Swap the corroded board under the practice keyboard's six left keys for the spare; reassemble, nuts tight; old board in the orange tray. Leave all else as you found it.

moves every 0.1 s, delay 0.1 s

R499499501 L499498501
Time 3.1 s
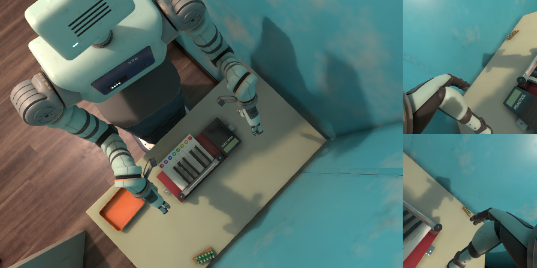C582 R466747230500600500558500418081t513490603i518589604m503590605e414754284 L543740294500600500442500582080t513510603i518411604m503410605e522751360

hold
R499498500 Li501500500
R499498500 L499499500m501500500
Li502500500m502500500
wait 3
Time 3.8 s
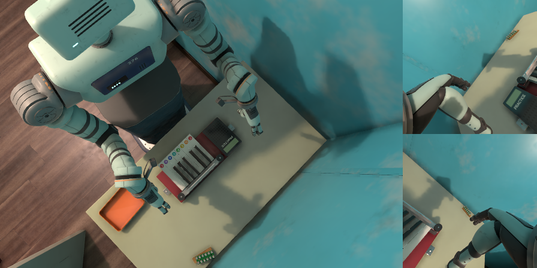C582 R466747230500600500558500418081t513490603i519589604m504590605e415754284 L543740294500600500442500582080t513510603i520411604m505410605e522751360

hold
hold
hold
Ri501500500
Rm501500500
Ri502500500m502500500
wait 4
R500498500i500499500 Li500501500
R505496500500503500500t500506501i500491501m500494500e501498494 L499498498500503500500t500494501i500509501m500506500
R511493499500507500500t500511501i500486501m500488500e504496488 L499497494500507500500t500489501i500514501m500512500
R521489497500511500500t500512501i500487501m500488500e513491483 L500495490500512500500t500488501i500514501m500512500
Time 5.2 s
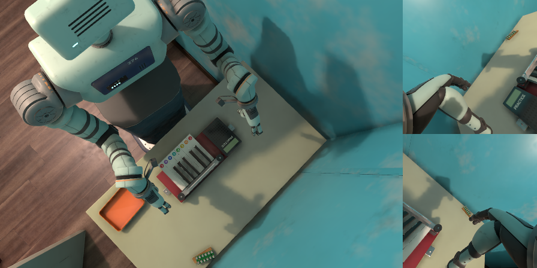C582 R468746229500600500555500416079t513493604i520583605m505586605e416753281 L543740293500600500445500584079t513507604i520417605m505414605e523751360

R529486495500515500500t500512500i500488500m500488500e522487481 L501495486500516500500t500488500i500512500m500512500
R532484495500517499500t500511500i500489500m500488500e526483481 L501495485499518500500t500489500i500511500m500512500
R532484495499517499500t500512500i500490500m500488500e527481482 L501495485499518500500t500488500i500509500m500512500
R532484495499517500500t500505500i500495500m500495500e528478484 L500494485500518500500t500495500i500505500m500505500
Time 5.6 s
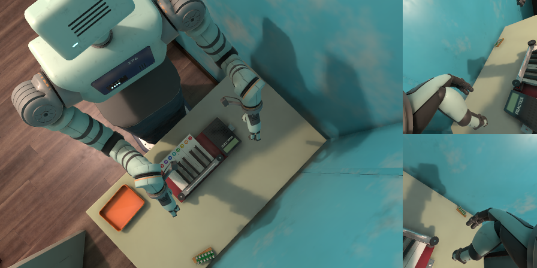C582 R480740227500600501534501406049t513508605i520567606m505570605e427746273 L544739287500600500467500594048t513492605i520433606m505430605e527748356

R532484495500517500500t500504500i500497500m500495500e529476485 L500494485500518500500t500496500i500503500m500505500
R532484495500516499500t500503500e528473486 L500494485499518500500t500497500
R530484495499516499500t500500499m500499500e526473488 L500495484499518500500t499500500m500501500
R523487496499513499500t501513498i500493499m500493499e520477490 L499495484500518500500t501487498i500507499m500507499
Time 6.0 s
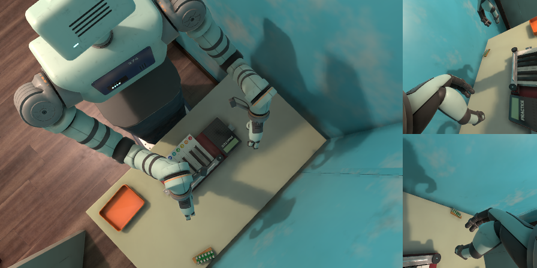C582 R493735225499600501513501401039t513513605i520563606m505564605e437738269 L545737281500600500491500600038t513487605i520437606m505436605e530745352

R514491497500508499500t500502500i500500499m500499500e512484492 L499495485500518500500t500498500i500500499m500501500
R506494499500504499500i500502500e505491494 L500494485499518500500i500498500
L500493484499518499500
L499494484500518499500
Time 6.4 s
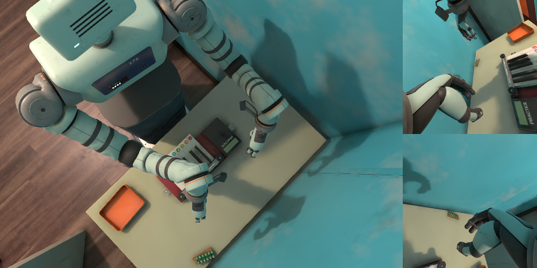C582 R501731223500600500498500400033t513517604i520562605m505562605e443730266 L545735273499600500522500598033t513483605i520438605m505438605e535740343

L500495485500518500500
L500495485500518500500
L500494485500518500500e503486479
L500494485499517500500
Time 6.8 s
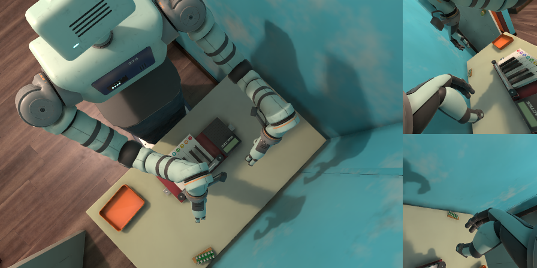C582 R501731223500600500498500400035t513516604i520563605m505563605e443730266 L546734266500600501548500588035t513484605i520437605m505437605e538733336

L499494484499518500500
L499494484500518499500
L500494485500517499500
L500496489500513500500
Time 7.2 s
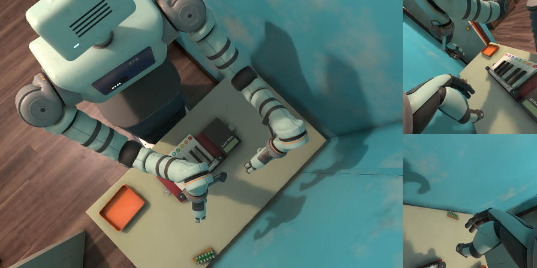C582 R501731223500600500499500400035t513516604i520563605m505563605e443730266 L546732259500600500568500574035t513484605i520437605m505437605e539728329

L499497493499509500500
L499497497
hold
hold
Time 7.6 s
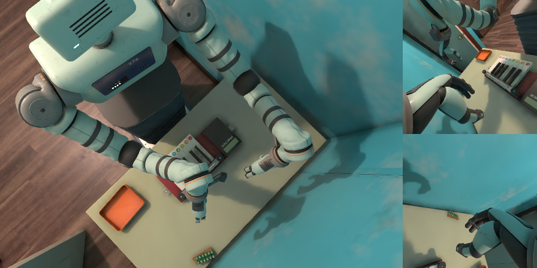C582 R501731223500600500499500400035t513516604i520563605m505563605e443730266 L547731255500600500578500563035t513484605i520437605m505437605e540723325

hold
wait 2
R498498500 L498498501
R497497500 L497497501
hold
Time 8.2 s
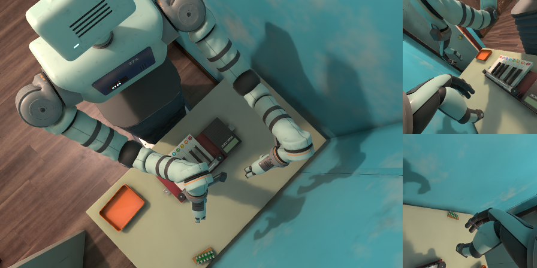C582 R501731223500600500499500400035t513516604i520563605m505563605e443730266 L547731256500600500578500563035t513484605i520437605m505437605e540723325

hold
hold
B498496502
B494486509
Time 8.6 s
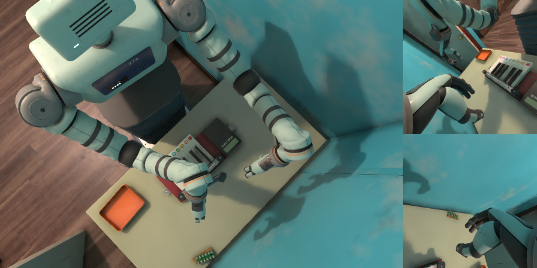C582 R501731223500600500499500400035t513516604i520563605m505563605e443730266 L546731256500600500577501563035t513484605i520437605m505437605e539723325

B489473519
B484460527
B480452532
B479449533
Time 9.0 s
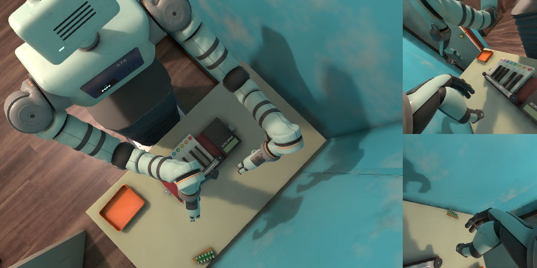C582 R492731225500600500506500400035t513516604i520563605m505563605e431731263 L535731260500600500572500569035t513484605i520437605m505437605e523723329

B480452532
B483460527
B488471519
B494486510
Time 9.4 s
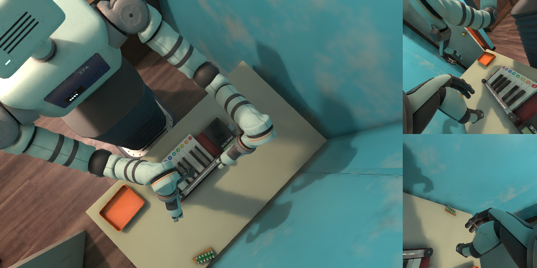C582 R481731224500600500514500401035t513516604i520563605m505563605e419730258 L521731264500600500567500575035t513484605i520437605m505437605e505723331

hold
hold
hold
hold
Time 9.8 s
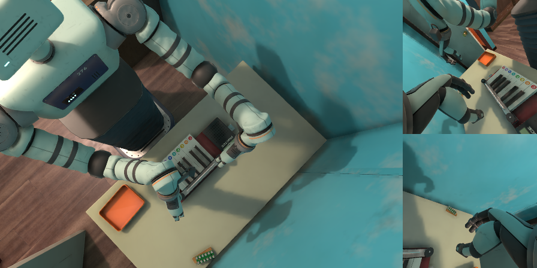C582 R483731225500600500515500401035t513516604i520563605m505563605e419730258 L523732265500600500566501575035t513484605i520437605m505437605e504723332

hold
hold
hold
hold
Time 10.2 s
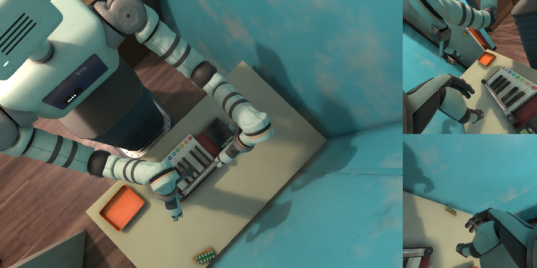C582 R482731225500600500515500401035t513516604i520563605m505563605e418730258 L522731264500600500566500575035t513484605i520437605m505437605e504723332

L500499501
R499501501 L499501501e505499504
R498507500e499507492 L498506500e513501511
R498514499e499514488 L498513500e518505514
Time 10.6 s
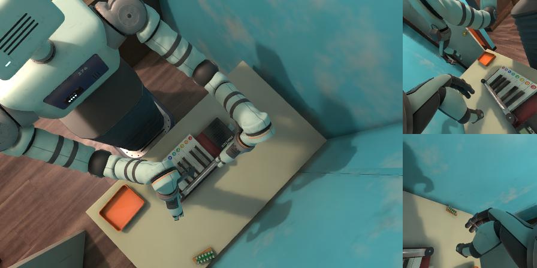C582 R482733225500600500515500401035t513516604i520563605m505563605e418732257 L522733265500600500566500575035t513484605i520437605m505437605e507723335

R499520499e500520489 L499520500e518510514
R499524499e499523489 L500524500500500501500e516513513
R499523500501500500500e501524492 L499523500e514514510
R498521500e503524498 L499521500e512515507
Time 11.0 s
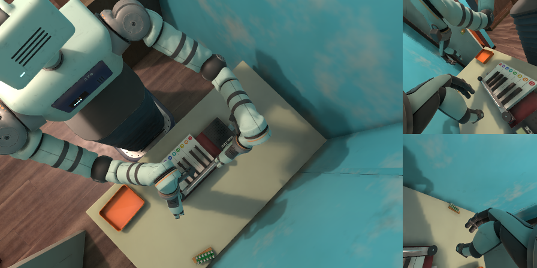C582 R483744225500600500515500401035t513516604i520563605m505563605e418742253 L522744264499600500566500575035t513484605i520437605m505437605e514729341

R498518501e505524503 L498518500e511515505
R498517501e506524504 L498517501e511515504
R498518501e506525505 L499517501e510516504
R499519500e506525505 L499518500e510516503
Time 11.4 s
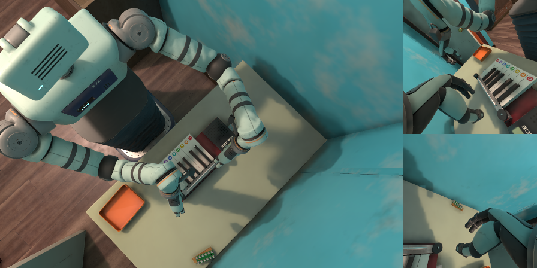C582 R483751225500600501515501401035t513516604i520563605m505563605e419750255 L522752264499600500566500575035t513484605i520437605m505437605e517734343

R499519500e507524505 L499518500e510515503
R498518500e507524505 L499518500e511515503
R498517500e507524505 L498517500e511515503
R499521500500500501500e507525504 L498517500e511514503
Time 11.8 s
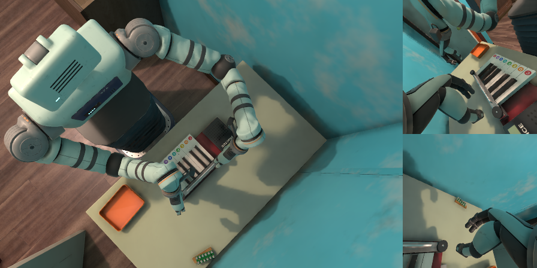C582 R483761225500600501515501401035t513516604i520563605m505563605e422762258 L522761264499600500566500575035t513484605i520437605m505437605e522741345

R500527499501500502500e505526501 L498517501e512513503
R500529498502500502500e504527499 L498515501e512512503
R500524498e507525499 L498510501e513509503
R500513499e505515499 Le510501502
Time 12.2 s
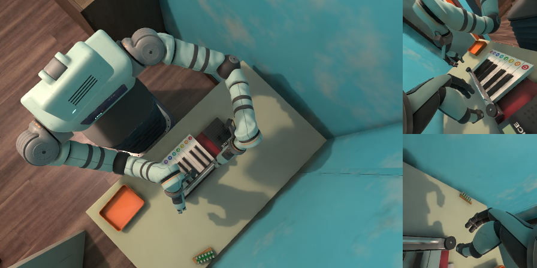C582 R483773225497600503515503401035t513516604i520563605m505563605e424774259 L522768265499600500566500575035t513484605i520437605m505437605e527747348

R499502501500500500500e502504499 L499498500500500499500
L498496501
R497500501
hold
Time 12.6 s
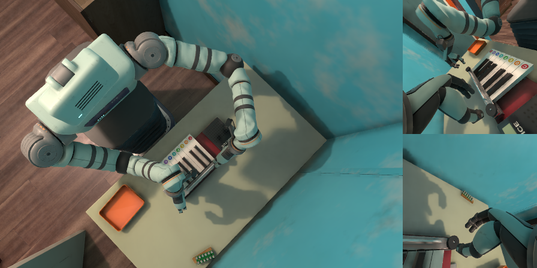C582 R483774225497600503515503401035t513516604i520563605m505563605e425778260 L522768265500600500566500575035t513484605i520437605m505437605e530746349

hold
R499505500 L500505498
R497510501499500499500 L499510498
R497513501498500498500e487509484 L499518499
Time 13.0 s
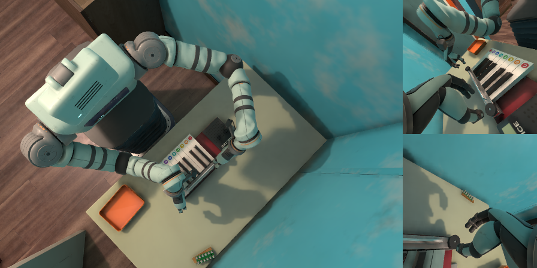C582 R483777225498600502515503401035t513516604i520563605m505563605e423779259 L522771264500600500566500575035t513484605i520437605m505437605e529748348

R498513501498500498500e486507480 L499523500500500500500
R498509500e491504485 L499522500
Re496501491 L499517500
R499500500 L499510500500500500500
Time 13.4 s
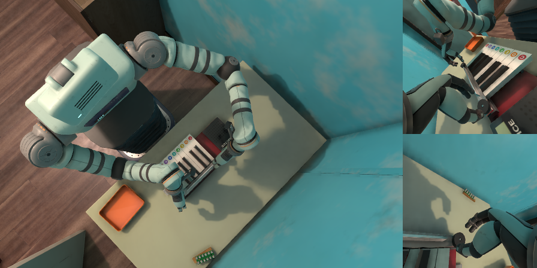C582 R483781225499600500515500401035t513516604i520563605m505563605e420781254 L522779264500600500566500575035t513484605i520437605m505437605e528753349

L498503500
hold
hold
L499499500
hold
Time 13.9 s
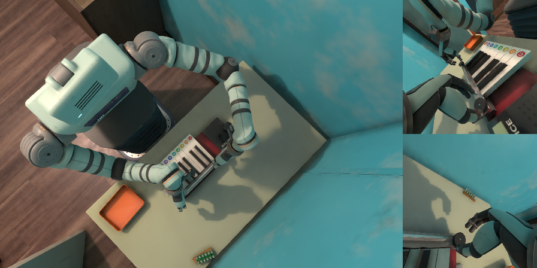C582 R483781225499600501515501401035t513516604i520563605m505563605e420781254 L522782264500600500566500575035t513484605i520437605m505437605e527754349

hold
Le502496499
Le507484503
Le511472505
Le511467504
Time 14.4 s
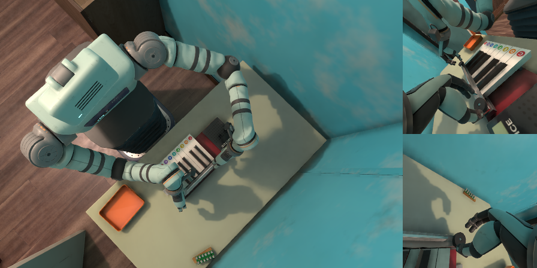C582 R483781225499600501515501401035t513516604i520563605m505563605e420781254 L522782264500600500566500575035t513484605i520437605m505437605e530748351

Le509466502
Le507467500
Le506468498
Le504470496
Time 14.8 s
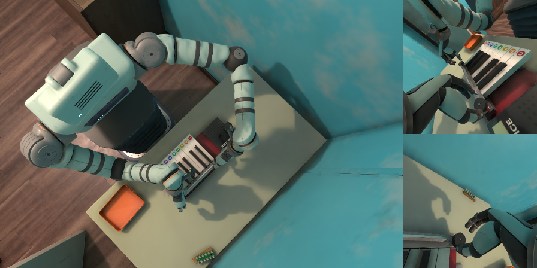C582 R483781225499600501515501401035t513516604i520563605m505563605e419781253 L522782264500600500566500575035t513484605i520437605m505437605e533736352

Le502477496
hold
hold
hold
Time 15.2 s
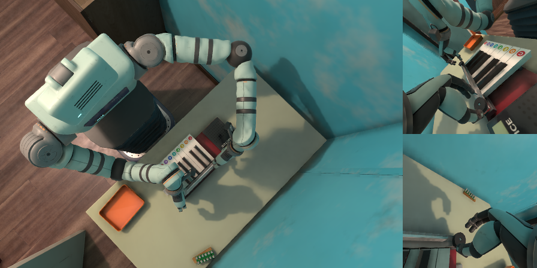C582 R483781225499600501515501401035t513516604i520563605m505563605e419781253 L522782264500600500566500575035t513484605i520437605m505437605e534726351

hold
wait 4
R498501501499500499500 L498500501
R497503502e495502490 L498502501
R497506501500500499500e494502487 L498505500
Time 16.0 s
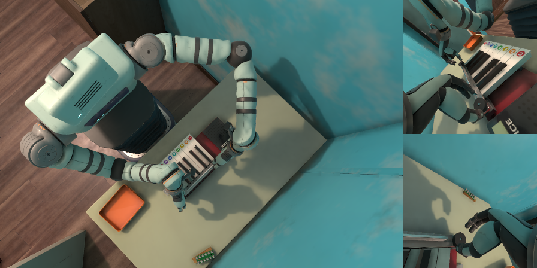C582 R483782225500600500515500401035t513516604i520563605m505563605e419781253 L522782264500600500566500575035t513484605i520437605m505437605e534727351

R498509500e493502488 L498509500
R499508500e494500490 L499508500
R499505500 L499505501
hold
